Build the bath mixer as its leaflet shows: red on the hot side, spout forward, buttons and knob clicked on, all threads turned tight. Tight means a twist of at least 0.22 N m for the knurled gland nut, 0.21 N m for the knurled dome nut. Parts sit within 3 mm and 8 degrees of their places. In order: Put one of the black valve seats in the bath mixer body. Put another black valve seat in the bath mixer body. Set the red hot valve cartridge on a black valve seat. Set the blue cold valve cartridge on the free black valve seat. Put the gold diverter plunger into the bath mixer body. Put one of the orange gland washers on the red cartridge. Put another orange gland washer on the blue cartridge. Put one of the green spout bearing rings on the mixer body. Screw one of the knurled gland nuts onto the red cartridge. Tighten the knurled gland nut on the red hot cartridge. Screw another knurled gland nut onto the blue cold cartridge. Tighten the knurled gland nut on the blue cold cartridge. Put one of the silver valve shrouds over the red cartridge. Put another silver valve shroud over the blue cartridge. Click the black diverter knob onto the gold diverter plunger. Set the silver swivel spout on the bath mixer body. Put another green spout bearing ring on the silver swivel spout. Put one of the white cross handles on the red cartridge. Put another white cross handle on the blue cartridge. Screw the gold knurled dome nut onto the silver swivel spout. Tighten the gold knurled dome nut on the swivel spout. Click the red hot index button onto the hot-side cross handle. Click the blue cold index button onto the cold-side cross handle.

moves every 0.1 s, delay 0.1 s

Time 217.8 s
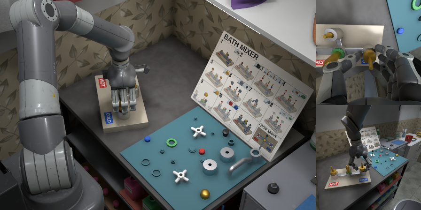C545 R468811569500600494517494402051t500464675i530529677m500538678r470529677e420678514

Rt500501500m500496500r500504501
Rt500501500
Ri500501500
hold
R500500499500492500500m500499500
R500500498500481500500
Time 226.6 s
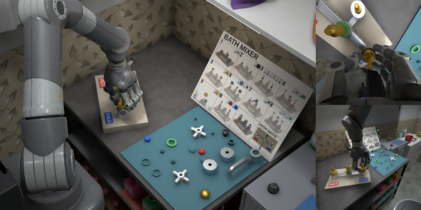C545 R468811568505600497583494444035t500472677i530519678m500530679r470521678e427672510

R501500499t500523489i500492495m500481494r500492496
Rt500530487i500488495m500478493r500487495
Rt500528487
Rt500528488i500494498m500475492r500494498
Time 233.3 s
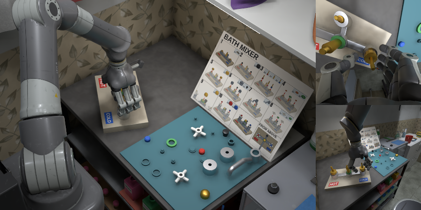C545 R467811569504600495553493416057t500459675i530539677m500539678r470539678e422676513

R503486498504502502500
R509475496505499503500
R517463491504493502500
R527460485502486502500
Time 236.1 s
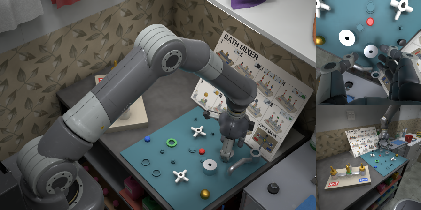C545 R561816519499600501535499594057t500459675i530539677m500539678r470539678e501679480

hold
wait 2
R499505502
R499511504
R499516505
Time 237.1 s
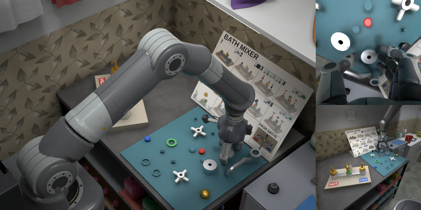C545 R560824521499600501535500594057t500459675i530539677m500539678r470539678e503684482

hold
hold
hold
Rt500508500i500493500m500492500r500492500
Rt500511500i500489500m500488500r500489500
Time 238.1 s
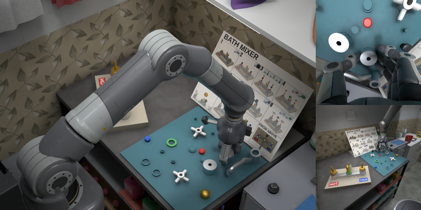C545 R560825521500600501535499594045t500466676i530532678m500534678r470532678e503685482

R499489501500501500500t500510497i500495499m500491498r500495499
R493479507500502500500t500508499i500496500
R483470516500502500500t500507499m500489498
R473467525500502500500t500507499i500498500m500488498r500498500
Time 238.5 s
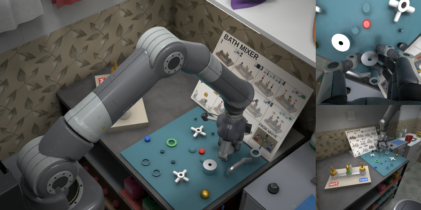C545 R559820522500600501537499593043t500469674i530528677m500535678r470528677e501682482

R465468532500503500500t500508498i500498500m500487498r500498500
R462471535499505500500r500498500
R460474538499506501500
R459477539500506501500e469489516
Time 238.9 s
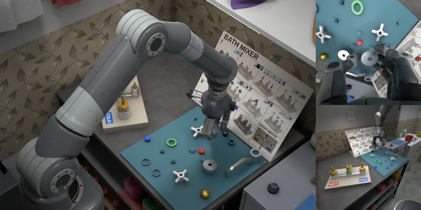C545 R545806535500600501542499591043t500469675i530526677m500535678r470525677e488672487

R459479539500506500500
R459480539500506500500
R459481539500506501500
R458482540500506501500
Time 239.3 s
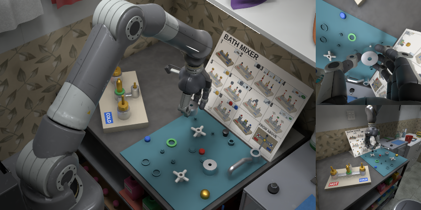C545 R525795555500600501551499586043t500469675i530525677m500535679r470525677e472667495

R458484540500505500500
R457486540500505500500
R457487541500506500500
R457488541500506501500
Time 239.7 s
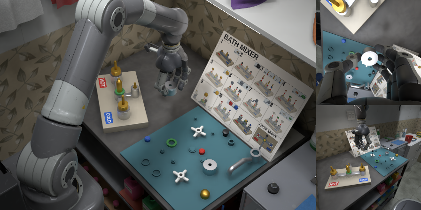C545 R508789571500600501558499582043t500469675i530525677m500535679r470525677e464667499

R457490541500506501500
R457493541500506500500
R457494541500506500500
R456497541500506500500
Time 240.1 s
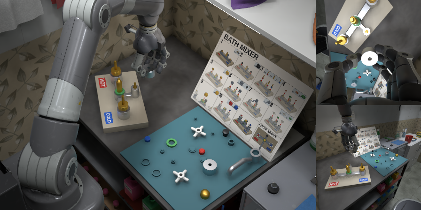C545 R489785589500600501565500576043t500469675i530525677m500535679r470525677e454672507

R457501541501505500500
R459506540501505500500
R462512537501505500500
R469518529501504500500
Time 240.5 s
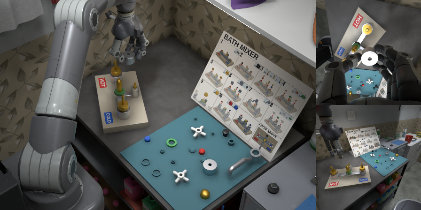C545 R470785608500600500572500569043t500469675i530525677m500535679r470525677e446684517

R480523519
R490521511501501501500
R497515504
R500508501
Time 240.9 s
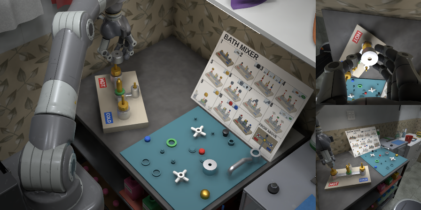C545 R460794618500600500575500566043t500469675i530525677m500535679r470525677e442698524

R500503500
hold
hold
hold
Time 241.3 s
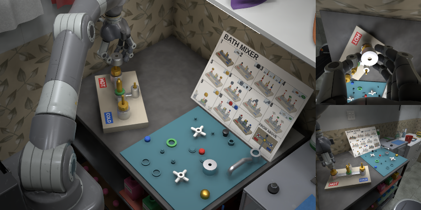C545 R460797618500600501575500566043t500469675i530525677m500535679r470525677e442699524

Rt500509498i500499500m500486497r500499500
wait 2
R500500499500500499500
R498502497501500499500
R497503496501500499500
R497503496501500498500
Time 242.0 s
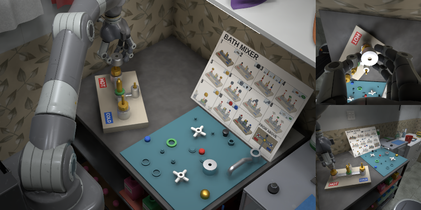C545 R459797617500600502575499566042t500469675i530524677m500535679r470524677e441697524

R498504497502500498500
R498504498
R499504498
R500505499
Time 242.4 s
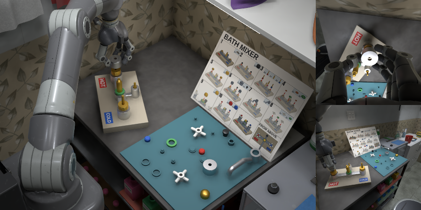C545 R458799616502600504575496566042t500469675i530524677m500535679r470524676e440694523

R500505500
R500505500
R500504500
R500504500
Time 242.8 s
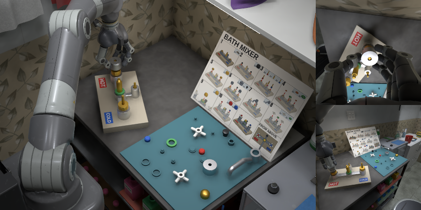C545 R458801616502600504575496566042t500469675i530524677m500535679r470524676e440695523

R500504500
R501505500
R501505500
R500504500
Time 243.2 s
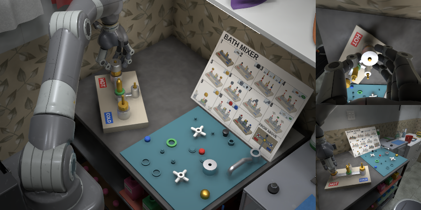C545 R458804616502600504575496566042t500469675i530524677m500535679r470524677e440697524

R500504500
R500505500
R500505499
R500505499
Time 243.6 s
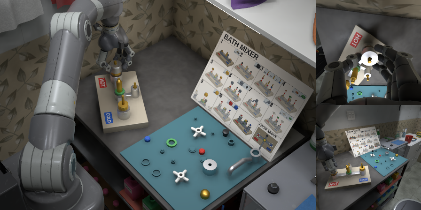C545 R458806616502600504575496566042t500469675i530524677m500535679r470524676e440698524

R500505500
R500504500
R500504500
R500504500
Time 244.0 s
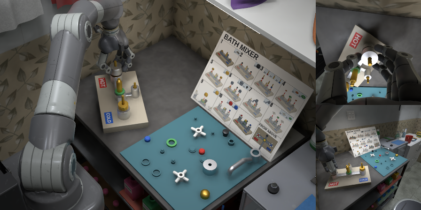C545 R458808616502600504575496566042t500469675i530524677m500535679r470524676e440699525

R500505500
R500504500
hold
hold
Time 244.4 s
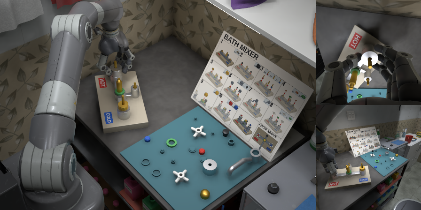C545 R458810616502600504575496566042t500469675i530524677m500535679r470524676e440700525

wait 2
Rt500505499m500491498
Rt500501500m500498500
Rt500499500i500501500m500501500r500501500
Rt500497500i500503500m500502500r500503500
R501501500t500496500i500505500m500503500r500505500
Rt500493500i500509501m500506500r500510501
Rt500493500i500511501r500511501
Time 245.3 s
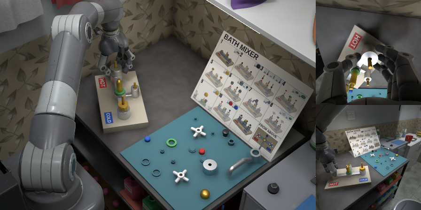C545 R458810616502600504575496566049t500466676i530528677m500538679r470527677e440700525

Rm500501499r500509501
Rm500498499
Rt500498500i500503500r500503500
R500497499r500502500
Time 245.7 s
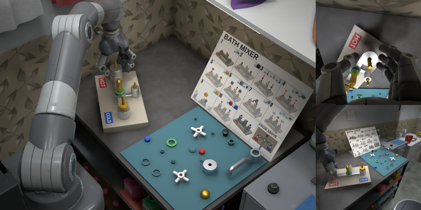C545 R458810616502600504575496566057t500460675i530538678m500540678r470538678e440700525

R500489499
R502478497
R507467492498501501500
R515465481497501502500
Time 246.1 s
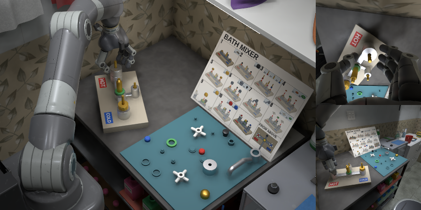C545 R459803615502600503575496566057t500459675i530539678m500540678r470539678e440697524

R527472466498501502500
R536482455499502501500
R540491450499502501500e513463476
R540498449499502501500e514469477
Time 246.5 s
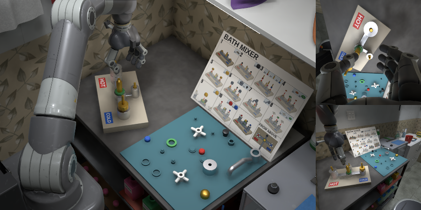C545 R471793599500600502577499564057t500459675i530539678m500540678r470539678e445681515

R539503450499502500500
R540505449
R540507449499502500500
R540509449
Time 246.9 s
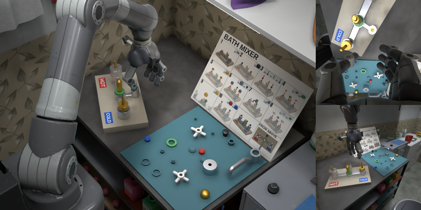C545 R489794576500600501578499563057t500459675i530539678m500540678r470539678e452668505

R540511450499502500500
R539512451
R539513450500502500500
R539514450500502500500
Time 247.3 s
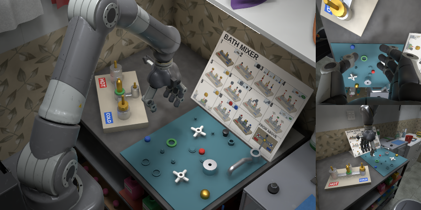C545 R508800551500600501580500560057t500459675i530539678m500540678r470539678e464663495

R539514450499502500500
R539515451499502500500
R539517451500502499500
R538517452500502499500
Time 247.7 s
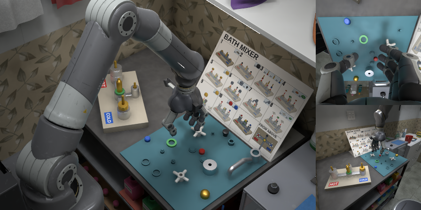C545 R524806532499600501582500558057t500459675i530539678m500540678r470539678e473663489

R536517454500502500500
R532517458
R527515466
R520512475
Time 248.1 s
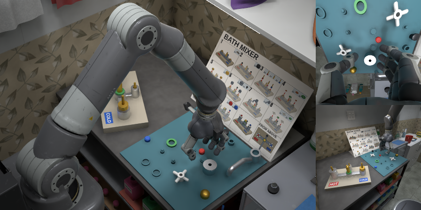C545 R539814512499600501583500556057t500459675i530539678m500540678r470539678e486666482

R512509484
R507505492500501499500
R502502497
R500501499
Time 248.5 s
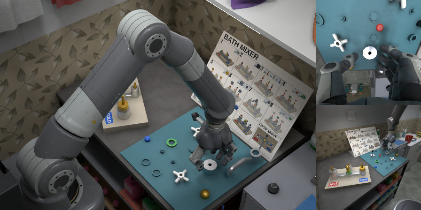C545 R544817506500600501583499556057t500459675i530539678m500540678r470539678e492668479

hold
hold
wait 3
R500504501
R501509502
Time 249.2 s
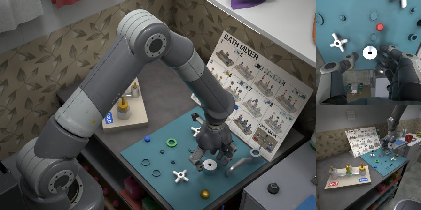C545 R544817506500600501583499556057t500459675i530539678m500540678r470539678e492669479

R501514502
R501515502
R500513501
R500508500500500500500
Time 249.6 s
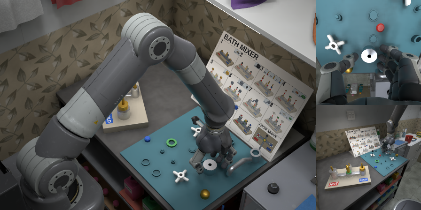C545 R544824507500600501583500556057t500459675i530539678m500540678r470539678e495673481

hold
hold
hold
R500500500t500508500i500492500m500492500r500492500
Rt500511500i500489500m500488500r500489500
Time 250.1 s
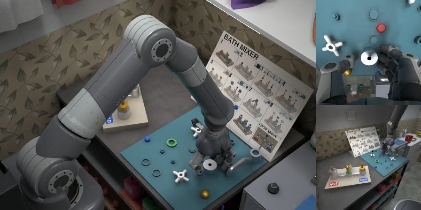C545 R544825507500600501583500556057t500459675i530539678m500539678r470539678e495674482

Rt500507500i500494500m500493500r500494500
Rt500501500i500502500m500501500r500502500
Rt500504499i500502500m500499499r500502500
Rt500508497i500499499m500496498r500499499
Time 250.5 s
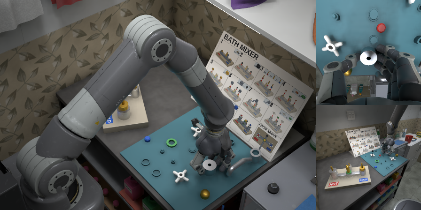C545 R544825507500600501583500556045t500466676i530531678m500534678r470531678e495674481

R499497501r500497499
R497491502500501500500t500509498i500494499m500492499r500494499
R491484508500503500500m500490499
R480477516500506500500
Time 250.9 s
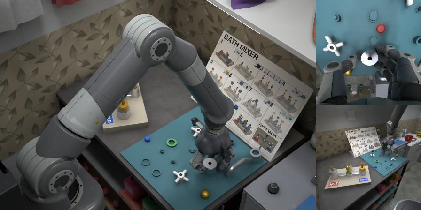C545 R543823507500600501583500555043t500469674i530530677m500535678r470530677e494672481

R470472524499511500500t500507499i500498500m500488498r500497500
R463471530499518500500i500498500m500487497
R460471533500524500500t500508498
R459472533500527501500t500509498i500498500r500499500
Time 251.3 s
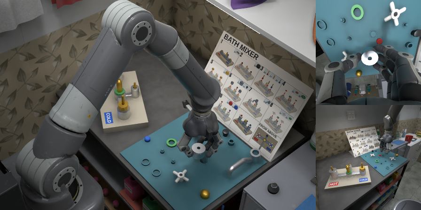C545 R529810519500600501594499535042t500470675i530526676m500535678r470525677e475662487

R459473533499528501500
R458475534499528501500
R457476535500528501500
R457477535500528500500m500486497r500499500
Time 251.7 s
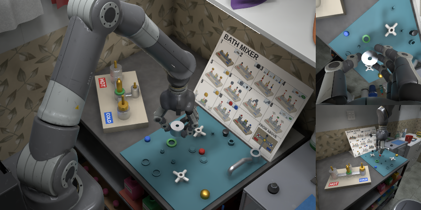C545 R513800532500600501600500497042t500470675i530524676m500535678r470525677e461658491

R457479535500528500500
R456481536500528501500
R456485536499528501500e462504510
R455489536499528500500
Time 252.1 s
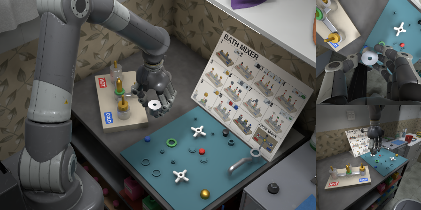C545 R494790548500600501589500455042t500470675i530524676m500535678r470524677e443655493

R455496536500527500500
R459504533500525501500
R469513526500519501500
R480521517500512500500
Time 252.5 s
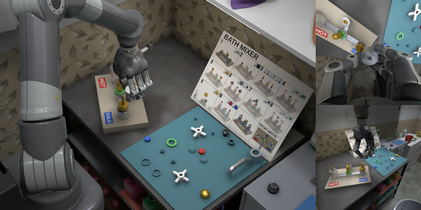C545 R473789565500600500561500420042t500470675i530524676m500535678r470524677e426662501

R489521508501507500500
R496515503
R500508500
R501503500
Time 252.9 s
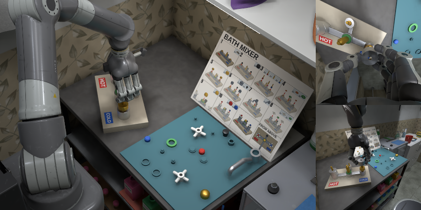C545 R468797569500600500553500415042t500470675i530524676m500535678r470524677e424666505

hold
hold
hold
hold
hold
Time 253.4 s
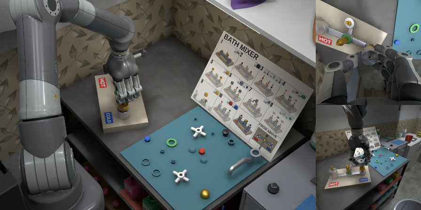C545 R468797569500600501553501415042t500470675i530524676m500535678r470524677e424666505

hold
R499501499499501500500
R498503499498501499500
R498504500497500498500
R498505500496499497500
R498506500497500498500
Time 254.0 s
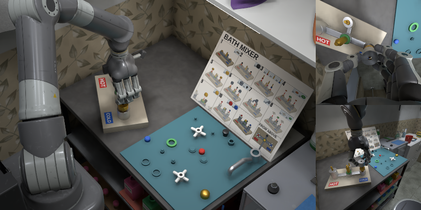C545 R468799569501600498553498415042t500470675i530524676m500535678r470524677e423668506

R499505500498500499500
R500505499
R500505499
R500505500
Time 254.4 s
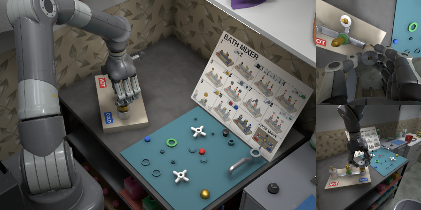C545 R468801568503600494553493415042t500470675i530524676m500535678r470524677e421671508

R500505500
R500506500
R500506500
R500505500
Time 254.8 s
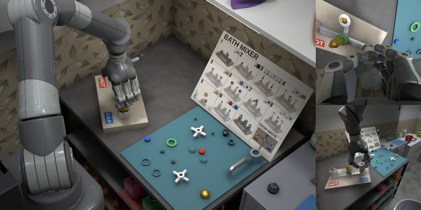C545 R467804568503600494553493415042t500470675i530524676m500535678r470524677e421672509

R500505500
R500505500
R500505500
R500505500
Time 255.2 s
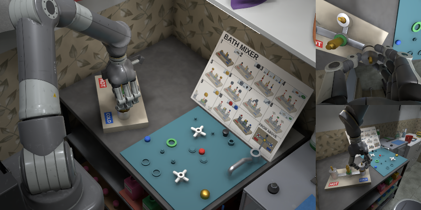C545 R467806568503600494553493415042t500470675i530524676m500535679r470524677e422673511

R500505500
R500505500
R500505499
R500505499
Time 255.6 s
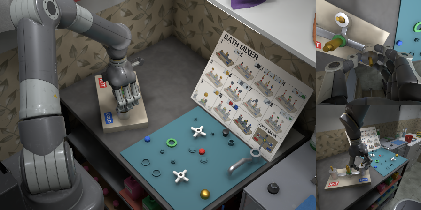C545 R467808569503600494553494415042t500470675i530524676m500535679r470524677e422675512

hold
hold
hold
Rt500506499m500489498
